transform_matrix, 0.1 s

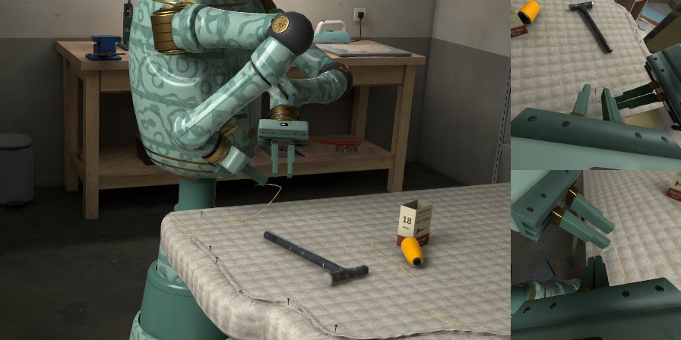R 294 -271 148, 55 61 -57, 74 -68 -1, 1. L 340 -256 169, 27 -66 -70, -92 -38 0, 22. Camera 916 -1975 705, -33 90 -28, 93 36 6
right matrix: 0.394 0.737 0.549 0.294 0.415 -0.676 0.609 -0.271 0.820 -0.011 -0.572 0.148; gripper: 0.001
left matrix: 0.266 -0.925 0.272 0.340 -0.644 -0.380 -0.664 -0.256 0.718 0.001 -0.696 0.169; gripper: 0.022

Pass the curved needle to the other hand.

right matrix: 0.394 0.737 0.549 0.294 0.416 -0.676 0.609 -0.271 0.820 -0.011 -0.572 0.147; gripper: 0.004
left matrix: 0.260 -0.924 0.279 0.341 -0.643 -0.381 -0.664 -0.256 0.720 -0.006 -0.694 0.170
